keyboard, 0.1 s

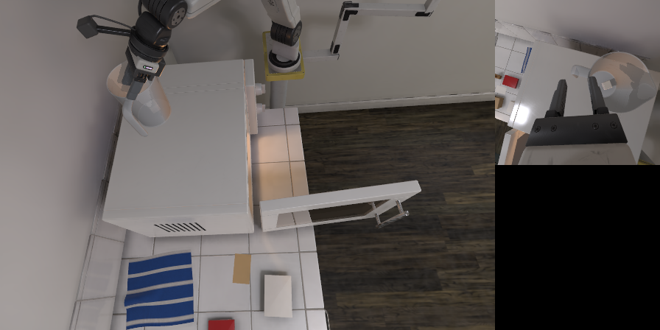R -280 408 373, -64 72 -28, -41 -1 91, 34. Camera 898, -6 91 41, 100 7 0

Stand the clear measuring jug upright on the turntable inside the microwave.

> d5 f9 s11 k1 e3 j4
